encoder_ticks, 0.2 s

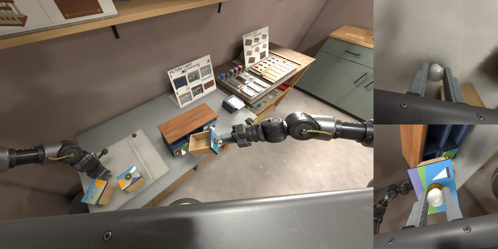R joints 67 67 -99 127 -20 2 148, 401 -180 277, 17 81 -56, -12 -54 -83, 26. L joints 65 58 -118 100 -43 -20 92, 363 429 35, 0 0 -100, -56 -83 0, 26. Torso joints 908. Base. Camera 124 -7 794, 59 -5 -81, -8 -100 0
2816,2807,922,3496,1821,2071,3737,26,2791,2709,708,3181,1562,1821,3098,26,908,0,0,2048

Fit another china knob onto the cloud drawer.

2611,2835,898,3478,2098,2051,3614,0,2842,2728,720,3259,1490,1807,3156,0,909,0,0,2048
